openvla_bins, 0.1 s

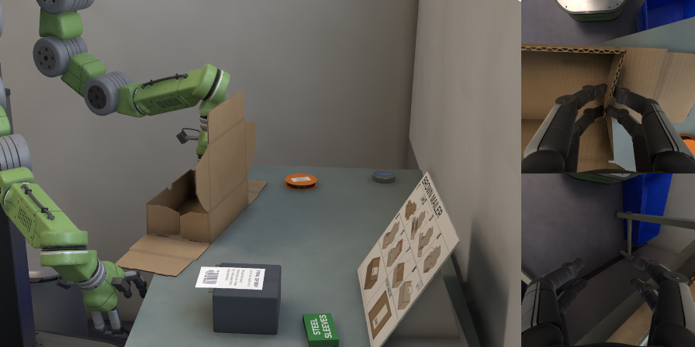R -258 273 1579, 32 57 76, 18 -82 54, 68, tips 18 -42 147, 18 42 147, -18 42 146, -18 -42 147. L -104 36 1894, 3 94 34, 33 -33 88, 0, tips 18 6 146, 18 -7 145, -18 -9 145, -18 4 145. Base. Camera 1519, 0 -94 -35

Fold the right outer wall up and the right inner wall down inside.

128 118 125 129 127 132 138 128 128 128 128 128 128 128 128 128 128 128 128 128 128 128 128 128 128 0 128 128 128 128 128 128 128 128 128 128 128 128 128 128 128
